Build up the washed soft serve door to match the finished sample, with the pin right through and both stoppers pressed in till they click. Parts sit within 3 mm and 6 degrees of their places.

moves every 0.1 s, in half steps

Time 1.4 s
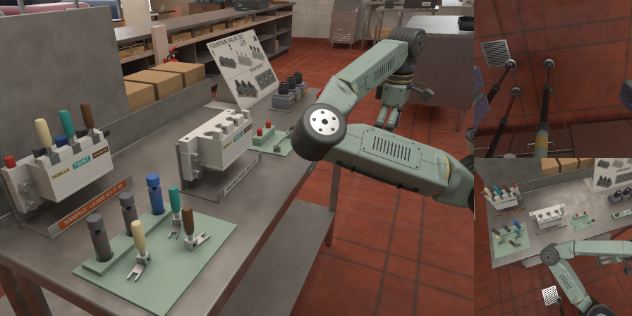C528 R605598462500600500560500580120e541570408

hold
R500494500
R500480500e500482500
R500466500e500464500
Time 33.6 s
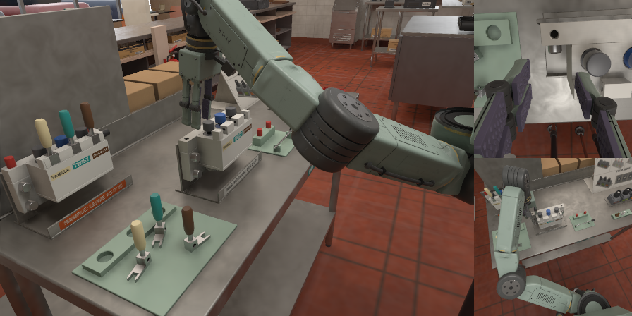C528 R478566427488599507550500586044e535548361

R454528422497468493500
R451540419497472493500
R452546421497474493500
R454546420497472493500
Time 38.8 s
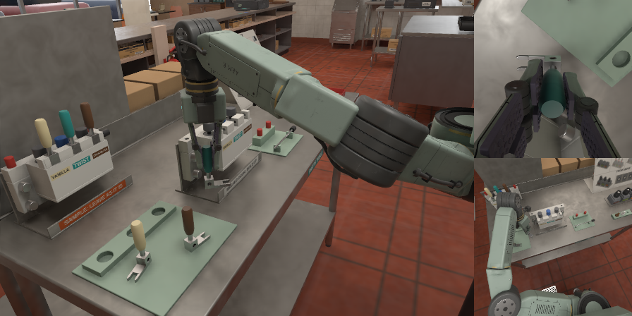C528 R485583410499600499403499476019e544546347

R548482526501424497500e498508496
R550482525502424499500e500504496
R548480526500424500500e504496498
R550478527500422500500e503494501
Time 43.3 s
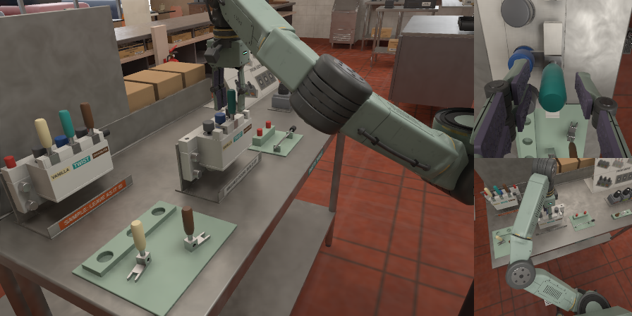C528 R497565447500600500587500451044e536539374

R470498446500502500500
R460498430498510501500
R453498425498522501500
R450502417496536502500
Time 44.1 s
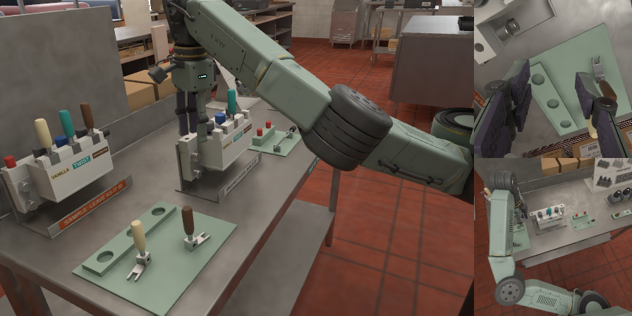C528 R477569412496600498552500415044e538546358

R452534403497560508500
R452534403496558506500
R451534406496556506500
R450536404497556508500e518520458
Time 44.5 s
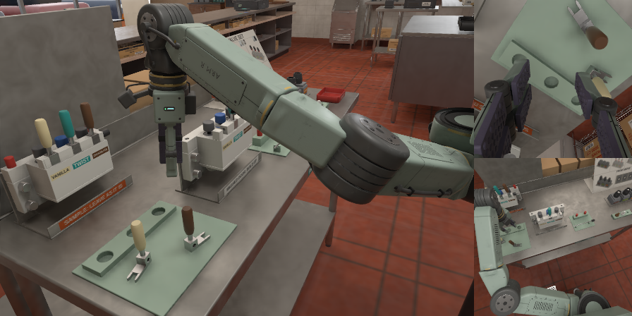C528 R466577392491600499512500401044e540553348

R451534406499554507500e518516463
R456532410501550506500
R460530424500544504500
R469524439500534504500
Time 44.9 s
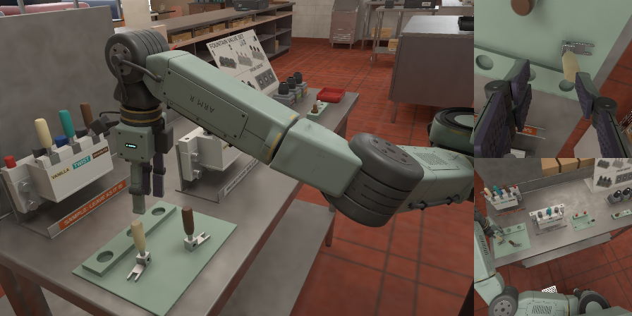C528 R457583374488599503478500402044e542557342

R479514459500522504500
R487508477499512503500
hold
hold
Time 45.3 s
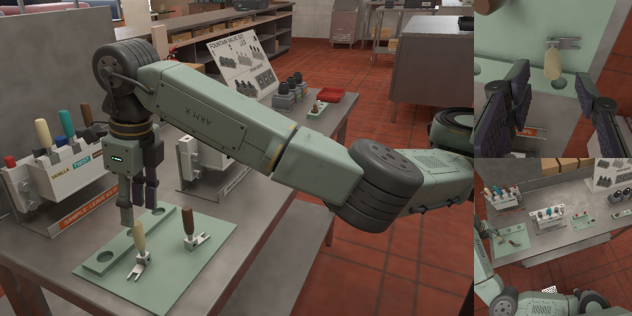C528 R455585370487599504470500405044e542559341

hold
hold
R500510500
R496524502
R494544501
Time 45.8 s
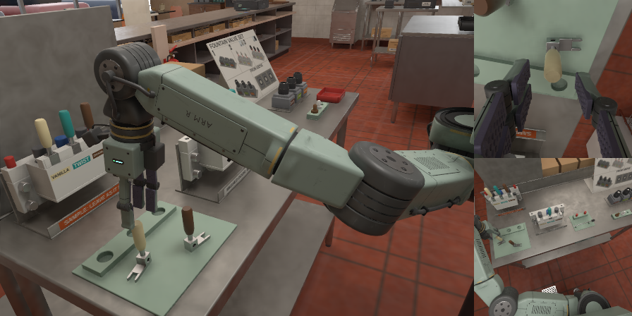C528 R455587370487599504471500404044e542560340

R492556502
R492556502
R494550501501502502464
R496534502
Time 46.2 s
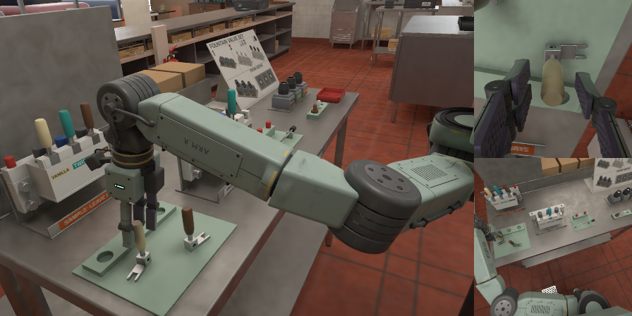C528 R453599371486599504470500405043e542566338

R498518501
hold
hold
R500500500
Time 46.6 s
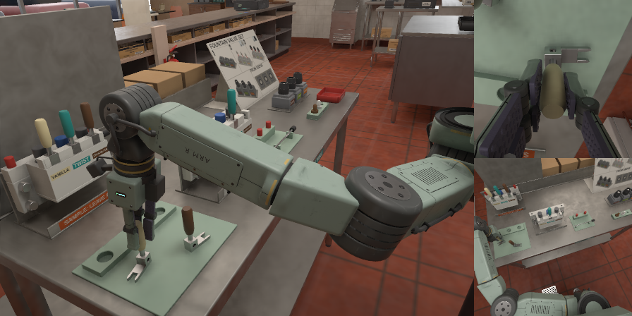C528 R453601371486599504470500405020e542567337

hold
hold
hold
R500492500
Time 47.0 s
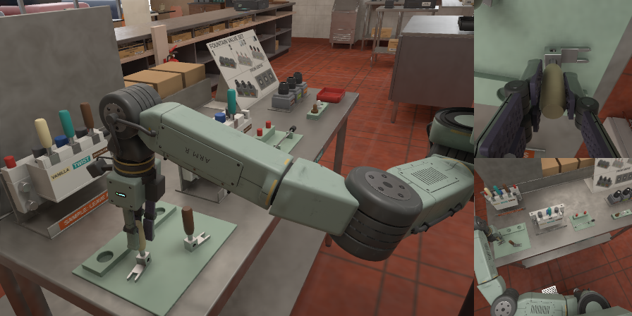C528 R453601371486599504470500405020e542567337

R500484500
R500468500
R500460500
R501462502
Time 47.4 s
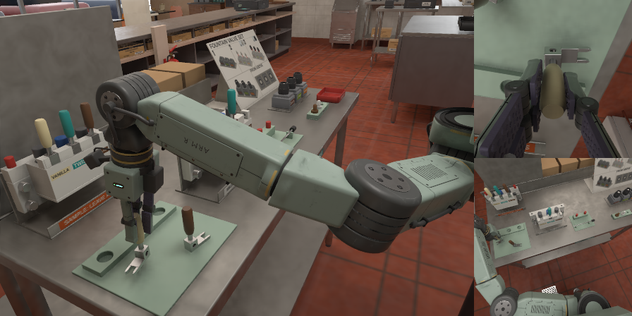C528 R453595371486599505470500405020e542564339

R500476500
R500488500
hold
hold
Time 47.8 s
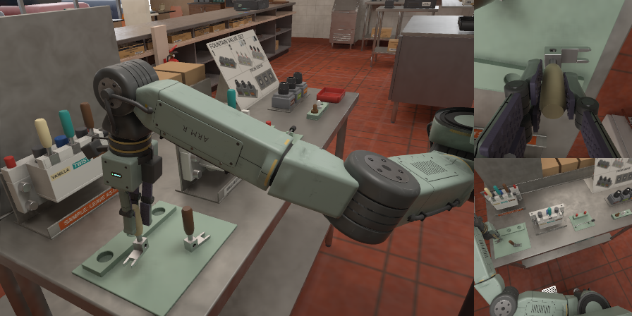C528 R453592371486599504470500405020e542562340

hold
R505494506500506500500
R512486516500514500500
R522476532500524500500
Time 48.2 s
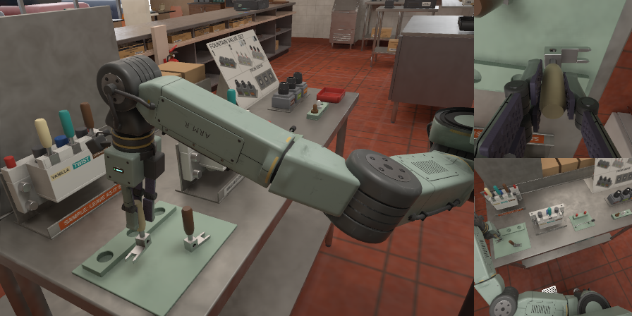C528 R454590373486599505463500407020e542562340

R530468545500534500500
R541458558499544498500
R549452567499552498500
R557446575500560500500e506472508
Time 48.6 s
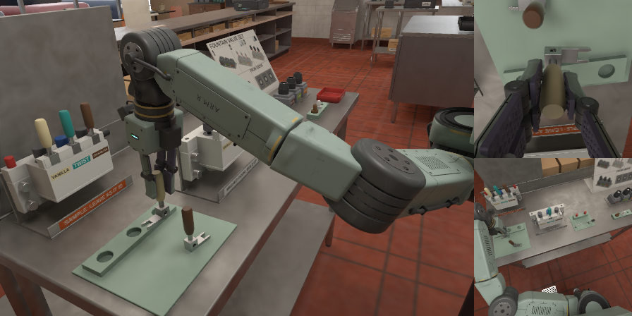C528 R464581386489599509434499425020e542559340

R564448574500562500500e509462509
R568452570501562497500e508470507
R572456568501562497500
R576460564502562499500
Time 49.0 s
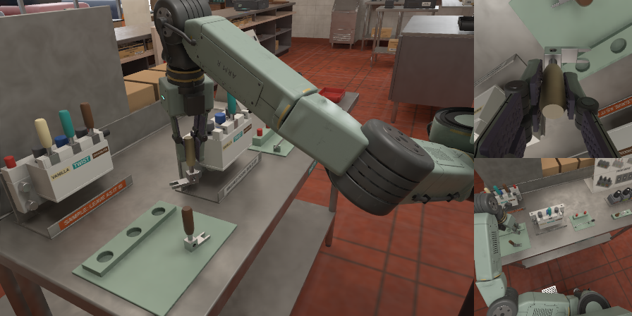C528 R478572401494599513408499461020e544553342

R584464560502564499500
R589470558501564497500e513478500
R589476558499564498500e511474506
R583480565499566498500e496486515
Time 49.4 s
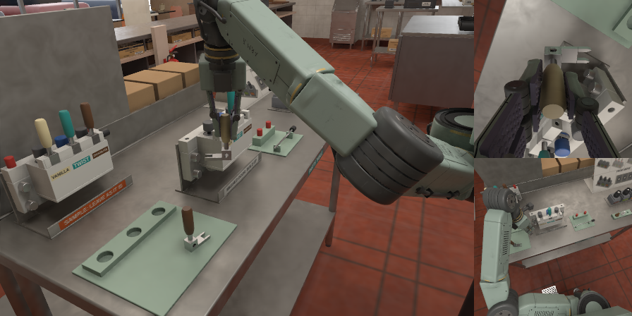C528 R497566413500599514400499506020e546549342

R573484570501566497500
R549492572501558497500
R526498565501546497500
R510500550502530499500
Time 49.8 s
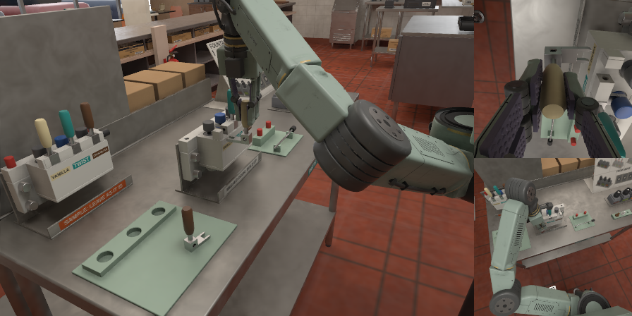C528 R506564427506599513410500544020e540549350

R502502532500518500500
R501502515
hold
hold
hold
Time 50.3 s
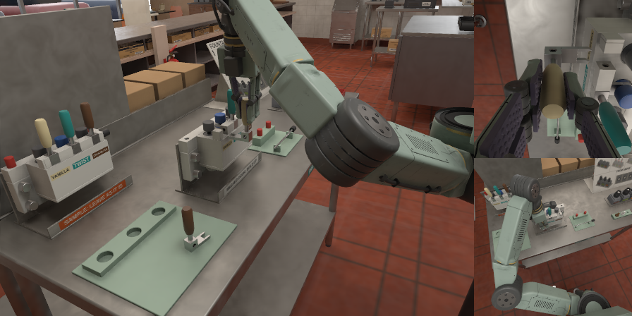C528 R506565430507599512412500548020e538550353

R493498503503500501500
R484498508
R476498511502500499500
R474498515
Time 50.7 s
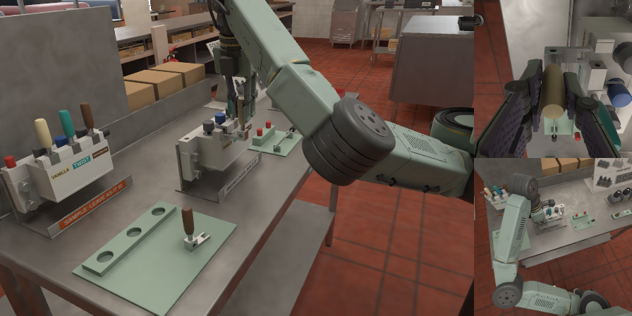C528 R503564431507599514412500548020e537550355

R468500517
R464500522
R460500523
R461500521
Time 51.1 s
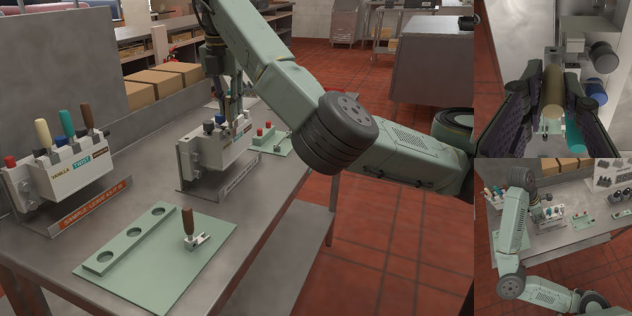C528 R495564435508599514412500548020e534549362

R472502515
R483504510
R491502504
hold
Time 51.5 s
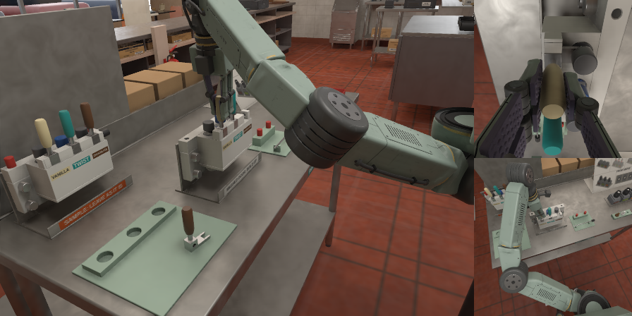C528 R491565438507599514412500548020e533549366

hold
hold
R500500500500500500524
hold
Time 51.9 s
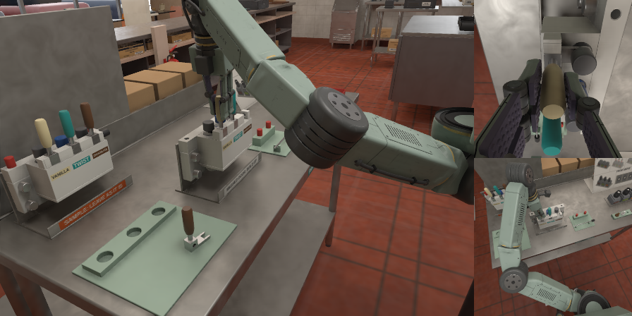C528 R491565438507599514412499548024e533549366

hold
hold
hold
hold
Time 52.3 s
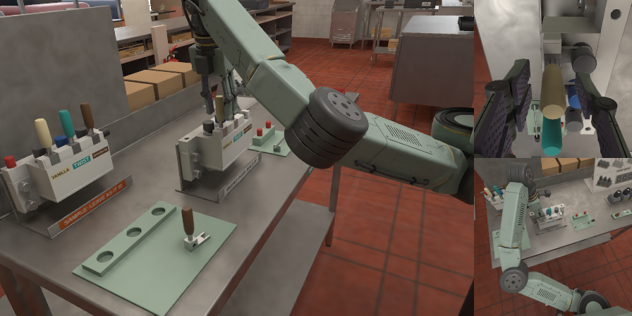C528 R491565438507599514412500548044e533549366

R497500495
R493500486
R484500470
R475500452
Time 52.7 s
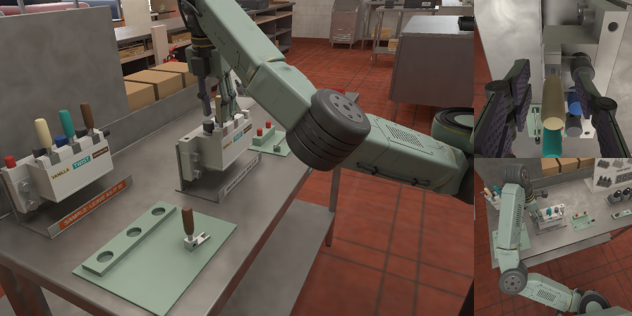C528 R489565433507599514412500548044e533549364

R470504441498490501500
R470508437496472502500
R475514437495454503500
R478518435495440503500
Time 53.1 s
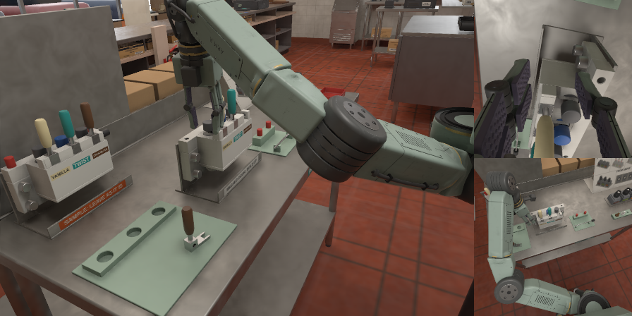C528 R483567420503599512403499526044e536550357

R481524432494434501500
R484530424491432500500
R485536416491432500500
R486538414493434499500
